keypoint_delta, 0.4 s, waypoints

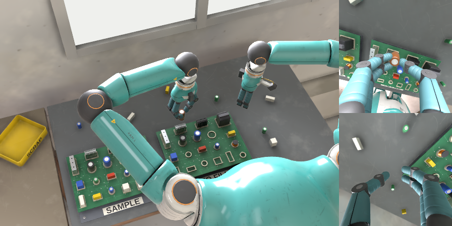R 276 1187 873, -2 100 0, -46 -1 -89, 26, tips 0 -22 145, 12 21 147, -12 21 147. L 50 1168 807, -3 100 -1, 84 3 54, 13, tips 0 16 145, 12 -14 147, -12 -13 146. Base. Camera 1289, 0 83 56, 100 -1 0

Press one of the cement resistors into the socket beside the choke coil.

R578521547501499507504500495t500500500i500500500m500500500 L575511477489500490507500508t500480491i500515494m500513494
